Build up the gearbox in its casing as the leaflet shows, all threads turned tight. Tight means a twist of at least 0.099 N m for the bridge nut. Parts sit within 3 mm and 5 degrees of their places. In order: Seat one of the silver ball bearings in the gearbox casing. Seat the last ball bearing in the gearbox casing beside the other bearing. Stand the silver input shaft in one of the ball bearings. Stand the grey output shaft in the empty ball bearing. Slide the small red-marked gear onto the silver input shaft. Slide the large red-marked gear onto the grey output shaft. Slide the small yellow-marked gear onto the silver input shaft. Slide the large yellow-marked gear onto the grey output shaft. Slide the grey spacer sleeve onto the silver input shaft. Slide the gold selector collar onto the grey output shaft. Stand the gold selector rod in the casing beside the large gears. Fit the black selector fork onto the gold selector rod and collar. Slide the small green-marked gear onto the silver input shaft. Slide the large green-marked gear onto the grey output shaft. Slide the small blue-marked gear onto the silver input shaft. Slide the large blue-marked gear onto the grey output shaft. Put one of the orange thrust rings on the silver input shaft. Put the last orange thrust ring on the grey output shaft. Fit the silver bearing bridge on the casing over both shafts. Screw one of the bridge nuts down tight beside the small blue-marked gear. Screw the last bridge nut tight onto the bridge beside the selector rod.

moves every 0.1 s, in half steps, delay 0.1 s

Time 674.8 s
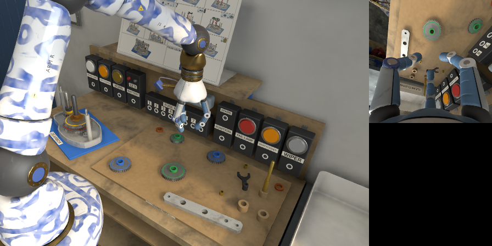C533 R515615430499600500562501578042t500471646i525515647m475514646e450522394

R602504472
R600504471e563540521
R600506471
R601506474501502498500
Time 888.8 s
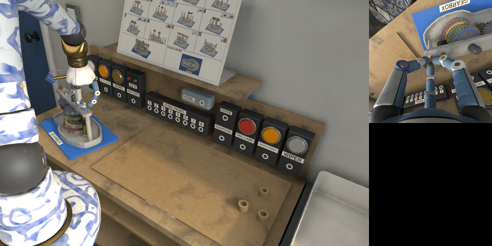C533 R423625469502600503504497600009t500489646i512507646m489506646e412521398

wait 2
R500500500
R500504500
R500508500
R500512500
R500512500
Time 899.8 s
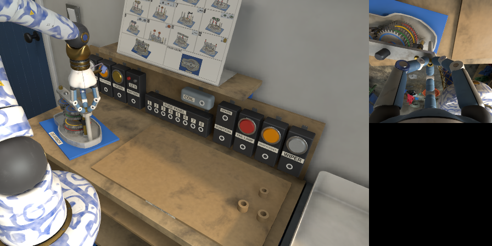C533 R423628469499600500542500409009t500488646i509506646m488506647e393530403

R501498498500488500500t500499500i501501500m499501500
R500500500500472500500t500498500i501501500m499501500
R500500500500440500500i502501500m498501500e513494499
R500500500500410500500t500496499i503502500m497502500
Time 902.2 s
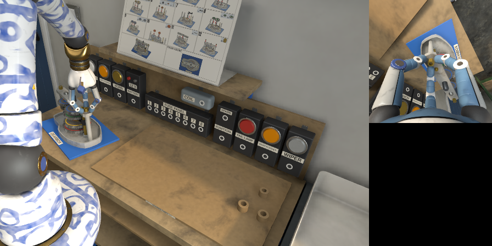C533 R423628469500600501400500505020t500482647i515509647m485509646e422521400

R500500500500394500500
R500500500500394500500
R500498500501394498500
R500498500501402498500
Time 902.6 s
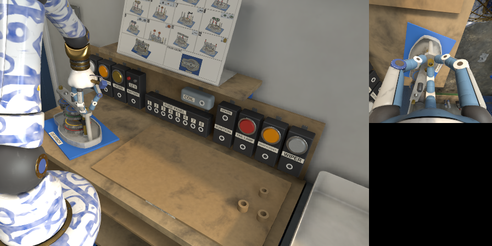C533 R423628469500600500427500432020t500482647i515509647m485509646e426521401

R501500498500440500500
hold
R500500500500496500500
hold
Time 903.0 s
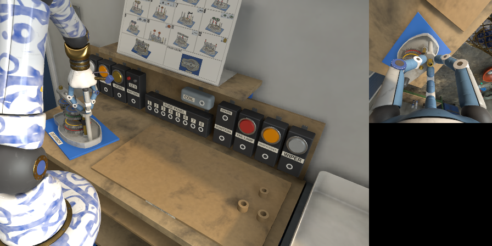C533 R423628469500600500448500415020t500482647i515509647m485509646e428521401

hold
R500500500500504500500t500503500i498498500m501499500
R500498500500508500500t500505500i496497500m503498500
R500498500500512500500t500505500
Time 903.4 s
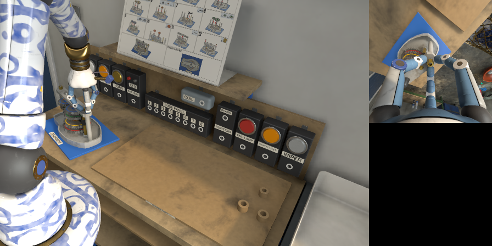C533 R423628469500600500447500415018t500484647i515508647m485509646e428521401

R500500500500522500500t500505500i495498500m504498500
R500500500500554500500t500505500i495498500m504498500
R500500500500588500500t500500499i498499500m499500500e478498500
R500500500500604500500t500504497i494497496m504496497
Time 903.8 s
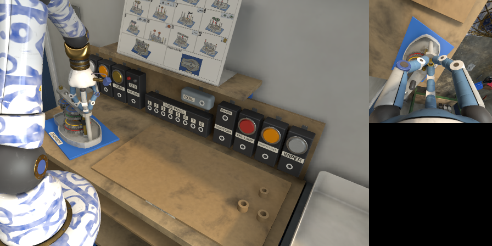C533 R423628469500600500424500436010t500488647i511506648m488508647e427521401

R500500500500606500500t500508495i489494493m510493494
R500500500500606500500t500512495i485493491m513491492
R500500500500606500500t500510495
R499500502500606500500m512492493
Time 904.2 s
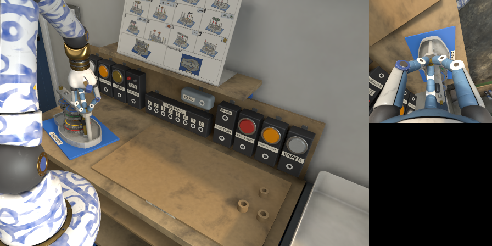C533 R423628469500600500400500509008t500489646i511506646m489507646e422521401

R501500503500606500500
R501498503500604500500e474504500
R501498503500606500500
R501500503500606500500
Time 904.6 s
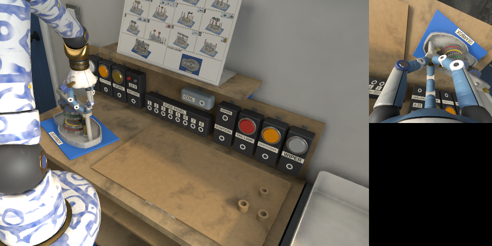C533 R423628469500600500438500578008t500489646i511505646m489507646e418522401

R502500501500606500500
R502498501500608500500
R504498502500606500500
R504500502500606500500e471506501
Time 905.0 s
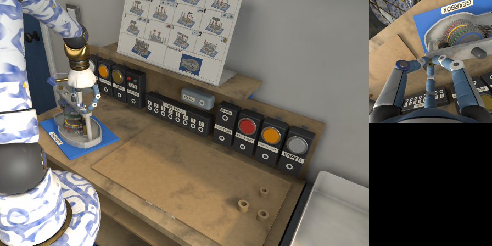C533 R423628469500600499512501599008t500488646i511505646m489506646e413522401

R504500502501608498500
R504498502501606498500
R504498500500606500500
R504500500500608500500
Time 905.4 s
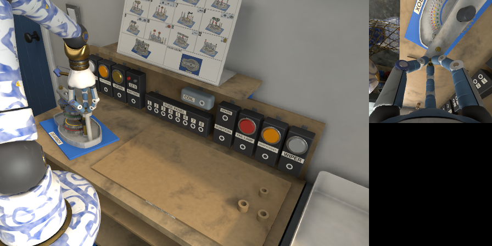C533 R423628469500600499580500560008t500488646i511505646m489506646e408524401

R504500500500606500500
R504498500500606500500
R503498499500606500500e464512503
R503500499501606498500m511495494
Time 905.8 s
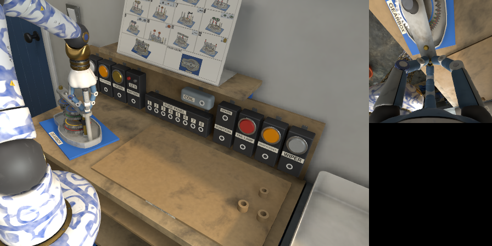C533 R423628469499600499599501485008t500488646i510505646m489505646e403525402

R503500499501606498500
R503498499500606500500
R503498499500598500500
R503500499500562500500
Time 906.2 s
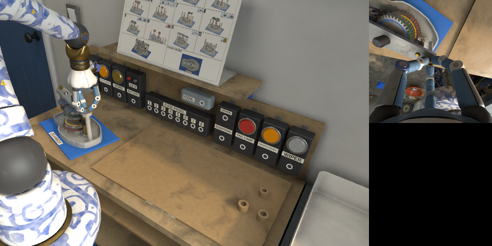C533 R423628469500600500558500419008t500488646i510505646m488506646e395528402

R503498499500522500500t500511495i487494492m513494493
hold
hold
Rt500508496i491495494m510495495
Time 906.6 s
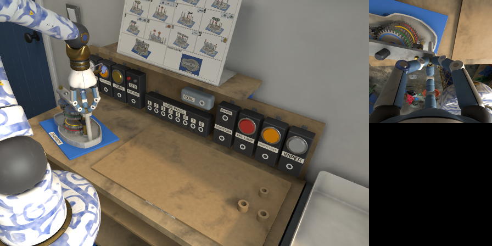C533 R423628469499600500542500409008t500488646i509505646m488506646e393530403

R503500499500496500500t500503498i497498498m503498498
R503500499500488500500t500499500i501500500m499500500
R503498499500472500500t500499500i501501500m499501500
R500498500500440500500t500498500i502501500m499501500
R500500500500412500500t500498500i502501500m499502500
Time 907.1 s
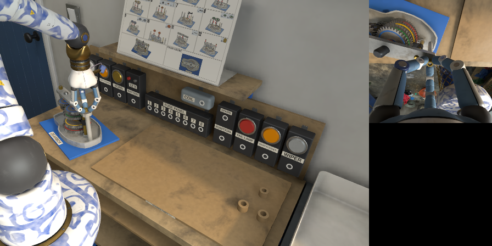C533 R423628469499600500551500414011t500486647i511506646m486506646e394529403

R501500498500400500500t500497500i503502500m497502500e525490497
R500500500500398500500
R498500499500396500500t500498499m499500500
R500498500500396500500i502501500m501500500
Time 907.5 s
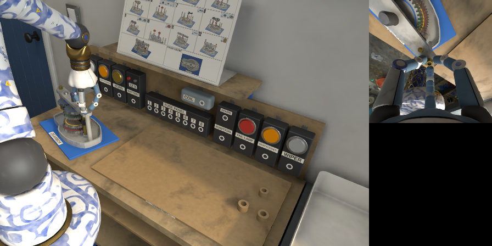C533 R423628469500600500595500468018t500483647i513508646m484508646e399527402

R500498500500398500500t500499500
R500498500500398500500m501501500
R500500500500396500500m500501500
R500500500500396500500
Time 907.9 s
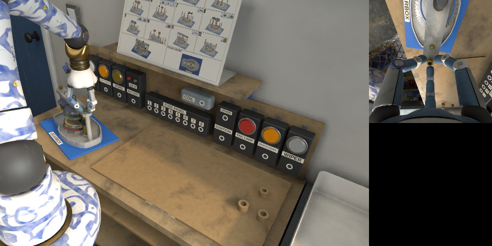C533 R423628469500600499590500544020t500482646i515509646m484508646e406524401

R500500500500396500500
R501500498500398500500e518494499
R501498498500396500500
R500498500500396500500
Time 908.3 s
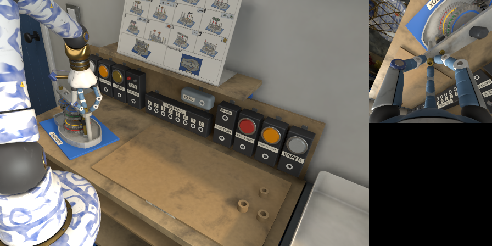C533 R423628469501600500533500594020t500482647i515509646m484509646e411523401

R500500500500398500500
R500500500500398500500
R500500500500396500500
R500500500500396500500
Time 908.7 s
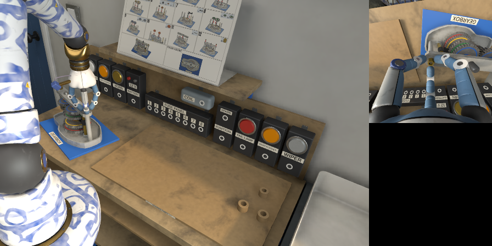C533 R423628469501600500457500590020t500482647i515509646m484509647e416522401

R500500500500398500500e515500500
R500498500500398500500
R500498500500398500500
R500500500500396500500
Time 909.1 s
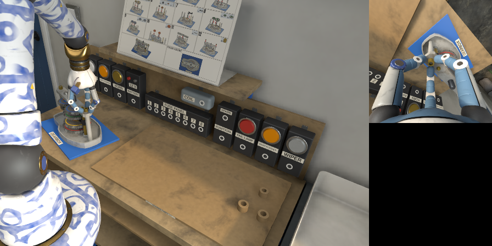C533 R423628469500600500406500535020t500482647i515509646m484509647e420521401

R500500500500396500500
R500500500500398500500
R501500498500396500500
R501500498500404500500e513500499
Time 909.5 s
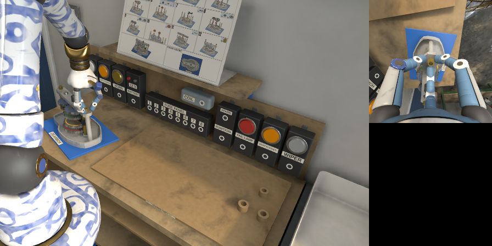C533 R423628469500600500409500458020t500482647i515509646m484509647e425522401

R500500500502440501500
R500500500502478501500
R500498500500496500500
R500498500
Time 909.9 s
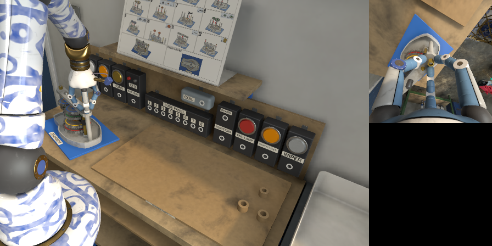C533 R423628469500600500438500422020t500482647i515509646m484509647e427521401

R500500500
Rt500503500i498499500m502499500
R500500500500504500500t500505500i496498500m504498500
R500498500500508500500t500505500m504498500
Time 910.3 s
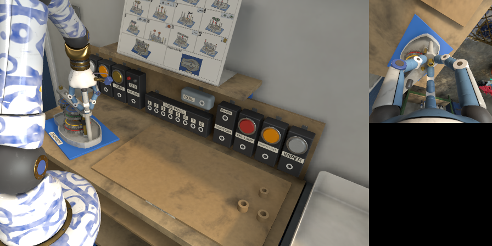C533 R423628469500600500438500422018t500483647i514508646m485509647e427522401

R500498500500512500500t500505500i496498500m504497500
R500500500500522500500t500505500i496498500m504497500
R500500500500554500500t500501499i499500499m502499499
R500500500500584500500t500504497i494497496m507496496
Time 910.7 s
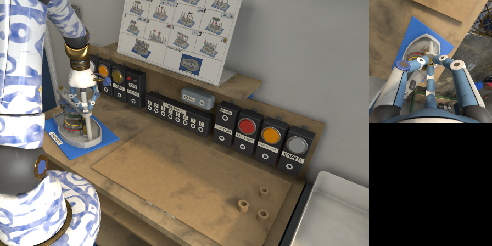C533 R423628469500600500426500432010t500488647i512507647m488507648e427521401

R501500498500600500500t500508495i489494493m511493493
R502500501500604500500t500510495i486492492m514491492
R502500501500604500500
R502498501500604500500m513492492e474500500
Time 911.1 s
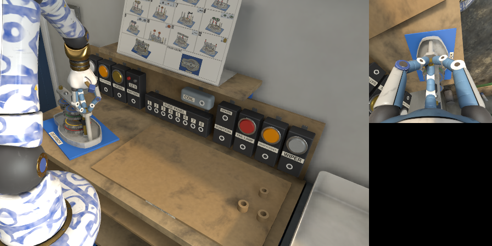C533 R423628469500600501400500500008t500489646i511506646m490507646e423521401

R500498500500604500500m512492492
R500498500500604500500
R502498501499604502500i486494492
R502498501499604502500
